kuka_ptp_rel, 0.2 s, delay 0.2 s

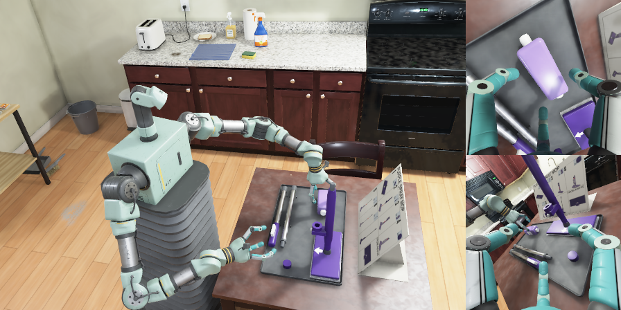R joints 18 32 -47 113 -141 19 -40, 478 12 954, 57 81 -12, 29 -34 -89, 90, tips 0 -53 146, 46 27 146, -46 27 146. L joints 55 53 -63 71 -140 87 7, 559 463 849, 17 5 -98, 95 27 17, 91, tips 0 54 146, 46 -25 147, -46 -27 147. Torso joints 439. Base. Camera 941 -944 2166, -41 69 -59, 89 46 -8

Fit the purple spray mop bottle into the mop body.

R: PTP_REL {A1 -0.10, A2 0.01, A3 0.07, A4 0.12, A5 -0.09, A6 0.05, A7 0.00}
R: GRIP(90.1)
L: PTP_REL {A1 -0.81, A2 -1.22, A3 0.20, A4 -2.42, A5 0.30, A6 -1.80, A7 -0.49}
L: GRIP(92.0)
